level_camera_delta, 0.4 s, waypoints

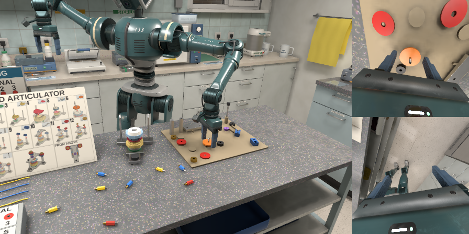R -612 259 1262, 0 100 0, -92 0 40, 110. L 163 569 970, 1 100 1, -43 0 90, 69. Base. Camera 600, 1 43 90, 100 -3 0

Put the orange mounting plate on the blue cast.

R500500500 L500500500500500500473 B500500500
